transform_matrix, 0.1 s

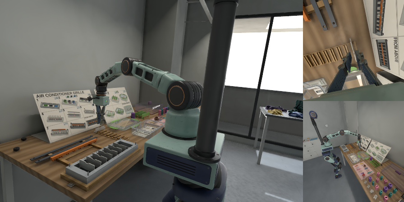R 674 -240 839, 0 0 -100, 100 -3 0, 17. Base. Camera -138 610 1211, 44 -88 -17, -88 -46 8
matrix: 0.026 1.000 0.004 0.674 1.000 -0.026 -0.002 -0.240 -0.002 0.004 -1.000 0.839; gripper: 0.017
base: 0.000 0.000 0.000

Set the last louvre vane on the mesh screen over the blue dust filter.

matrix: 0.025 1.000 0.005 0.674 1.000 -0.025 -0.002 -0.240 -0.002 0.006 -1.000 0.835
